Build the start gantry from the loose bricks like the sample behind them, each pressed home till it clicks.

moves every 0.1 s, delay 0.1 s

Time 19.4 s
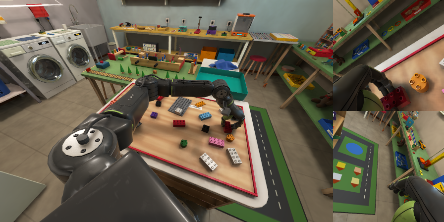C545 R643556208500600501571499570096t515488623i521606624m504606625r487607622l472604602e601558140 L581612336500600501402500521026t515475624i524435625m506434625r490460563l479461557e483564349 E544545

L498491500m500512495r500500497
L496483503500501500500r500500497l500500498
L486474513500503500500r500500497l500500498
L474470526499504500500
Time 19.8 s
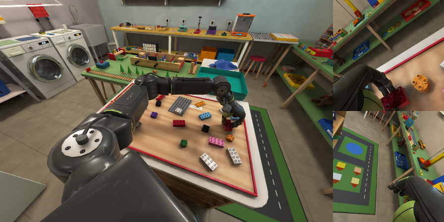C545 R643556208500600501571499570096t515488623i521606624m504606625r487607622l472604602e601558140 L580607337500600501403500522026t515476624i524435625m507434625r490460560l479460554e482563350 E544545

L463475538499505500500
L456485544500506500500r500499498l500499499e465495503
L453492547500507500500e468495502
L454496548500507500500
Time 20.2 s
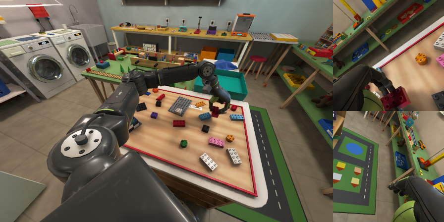C545 R643556208500600501571499570096t515488623i521606624m504606625r487607622l472604602e601559140 L564599354500600500405500530026t515476624i524435625m507434625r491460557l479460552e471560352 E544545

L454499548500507500500r499499499l500499499
L454501547500507500500
L455503545500506500500
L459505541500506501500t504471490r500498499
